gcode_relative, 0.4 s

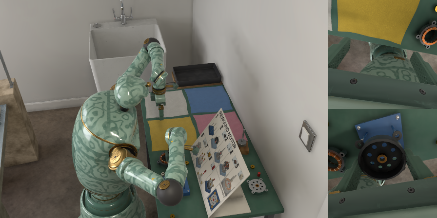R 353 -210 126, 0 0 -100, 1 -100 0, 76. L 323 131 200, 0 0 -100, 0 -100 0, 110. Base. Camera 196 -1238 1335, 8 77 -63, 99 -13 -2

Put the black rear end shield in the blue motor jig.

T1 G91 G1 X0.3 Y-0.1 Z-4.8 A0.0 B0.0 C0.0 S65.5
